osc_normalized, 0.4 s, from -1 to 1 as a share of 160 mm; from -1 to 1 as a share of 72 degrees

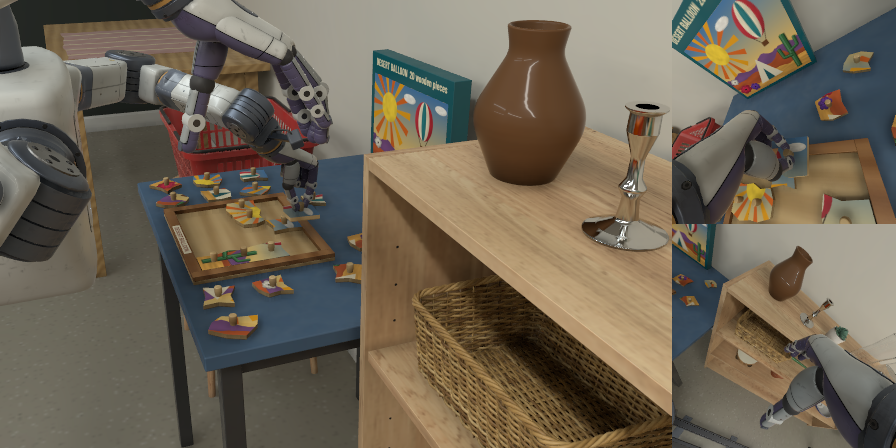R 277 -333 419, 0 0 -100, 100 0 0, 96, tips 15 -12 123, 21 106 124, 4 106 125, -13 107 122, -28 104 102. L 527 260 76, 1 0 -100, -91 -40 -1, 1, tips 15 -36 124, 16 -59 126, 7 -45 62, -10 -42 56, -22 -42 51. Camera 108 -967 624, 34 84 -42, 93 -37 0

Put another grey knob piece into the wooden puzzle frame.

[0.000, 0.000, 0.000, 0.000, 0.000, 0.000, -1.00, 0.000, 0.000, 0.000, 0.000, 0.000, 0.000, 0.000, 0.000, 0.000, 0.000, 0.000, 0.000, 0.000, 0.000, 0.000, -0.103, -0.301, -0.129, -0.004, 0.000, 0.020, 1.00, 0.000, 0.000, 0.000, 0.000, 0.000, 0.000, 0.000, 0.000, 0.000, 0.000, 0.000, 0.000, 0.000, 0.000, 0.000]
